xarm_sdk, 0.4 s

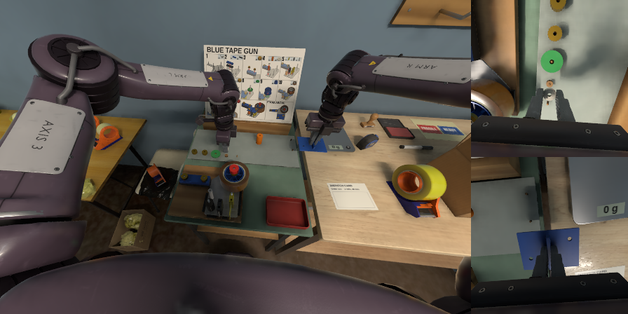R 583 -257 979, 0 0 -100, 0 -100 0, 5. L 562 90 930, 0 0 -100, 100 0 0, 21. Base. Head 6 53. Camera 132 6 1438, 60 6 -80, 10 -100 0
right.set_servo_cartesian([583.3, -256.6, 979.0, 180.0, -0.2, 0.1])
right.set_gripper_position(36)
left.set_servo_cartesian([561.7, 90.4, 929.6, -179.9, 0.0, 90.0])
left.set_gripper_position(160)
base.move(0.0, 0.0, 0.0)
head.move(5.7, 52.6)

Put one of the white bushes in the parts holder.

right.set_servo_cartesian([583.2, -256.6, 979.3, 180.0, -0.2, 0.0])
right.set_gripper_position(2)
left.set_servo_cartesian([562.2, 91.0, 903.2, -179.9, 0.0, 90.0])
left.set_gripper_position(98)
head.move(5.8, 52.6)
